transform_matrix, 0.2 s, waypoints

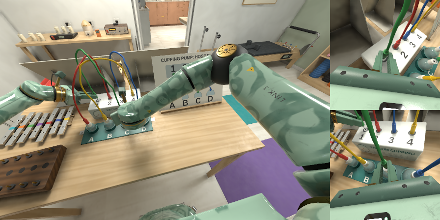R 566 102 111, 69 34 -63, 44 -90 0, 13. L 712 256 120, 47 -66 -59, -82 -58 0, 13. Base. Camera 186 -17 511, 65 -15 -75, -22 -97 0
right matrix: 0.571 0.438 0.695 0.566 0.277 -0.899 0.339 0.102 0.773 -0.001 -0.634 0.111; gripper: 0.013
left matrix: 0.338 -0.816 0.469 0.712 -0.480 -0.578 -0.660 0.256 0.810 -0.002 -0.587 0.120; gripper: 0.013
base: 0.000 0.000 0.000

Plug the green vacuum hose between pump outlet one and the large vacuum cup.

right matrix: 0.573 0.438 0.693 0.565 0.278 -0.899 0.339 0.102 0.771 -0.001 -0.637 0.103; gripper: 0.000
left matrix: 0.338 -0.812 0.475 0.711 -0.476 -0.583 -0.659 0.256 0.812 -0.003 -0.584 0.111; gripper: 0.000
